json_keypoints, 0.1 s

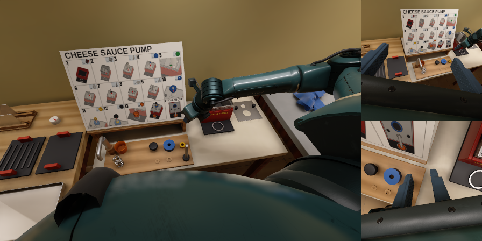R 444 -235 146, 36 10 -93, 23 -97 -2, 30. L 291 295 532, 72 -56 -40, -63 -78 -6, 110. Base. Head -25 52. Camera 97 -32 641, 56 -26 -79, -42 -91 0
{"right": {"points": [399.9, -247.2, 257.3, 438.0, -210.4, 146.7, 449.3, -259.3, 145.8]}, "left": {"points": [204.4, 361.9, 580.8, 250.6, 244.6, 528.5, 332.3, 345.4, 536.0]}, "base": [0.0, 0.0, 0.000], "head": [-0.437, 0.908]}

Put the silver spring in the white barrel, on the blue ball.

{"right": {"points": [396.1, -198.2, 248.9, 430.2, -155.1, 139.2, 448.2, -202.0, 137.9]}, "left": {"points": [204.5, 362.1, 580.6, 250.6, 244.7, 528.4, 332.3, 345.5, 535.8]}}
